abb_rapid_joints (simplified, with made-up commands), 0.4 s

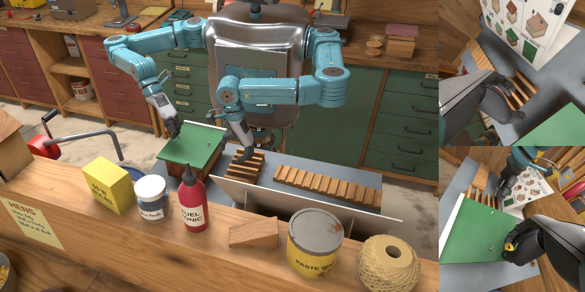R joints 89 60 -77 119 86 -59 4, 459 -172 150, 1 0 -100, 57 82 1, 17, tips 15 30 124, 25 61 126, 6 63 125. L joints 101 18 -93 96 90 -98 167, 464 42 116, -1 -46 -89, -3 -89 46, 49, tips 15 -15 124, 24 -78 125, 6 -79 125. Torso joints 294. Base. Camera 1220 353 835, -69 -32 -64, -37 93 -6
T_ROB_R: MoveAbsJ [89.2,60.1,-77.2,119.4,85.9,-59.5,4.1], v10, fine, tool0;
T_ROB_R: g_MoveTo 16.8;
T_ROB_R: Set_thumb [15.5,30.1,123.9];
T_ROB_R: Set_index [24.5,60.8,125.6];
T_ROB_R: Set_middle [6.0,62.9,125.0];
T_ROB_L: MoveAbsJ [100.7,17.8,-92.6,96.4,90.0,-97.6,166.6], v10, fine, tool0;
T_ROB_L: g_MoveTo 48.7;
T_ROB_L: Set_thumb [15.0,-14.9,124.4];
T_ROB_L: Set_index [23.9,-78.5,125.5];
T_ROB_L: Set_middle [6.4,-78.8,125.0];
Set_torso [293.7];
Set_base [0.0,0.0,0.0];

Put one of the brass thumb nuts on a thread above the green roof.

T_ROB_R: MoveAbsJ [88.4,61.2,-76.8,123.2,87.3,-59.6,3.1], v80, fine, tool0;
T_ROB_R: g_MoveTo 1.8;
T_ROB_R: Set_thumb [17.0,44.6,119.9];
T_ROB_R: Set_index [22.8,52.1,123.2];
T_ROB_R: Set_middle [5.9,56.0,122.6];
T_ROB_L: Set_thumb [14.9,-14.7,124.7];
T_ROB_L: Set_index [23.9,-78.4,125.4];
T_ROB_L: Set_middle [6.3,-78.9,125.0];
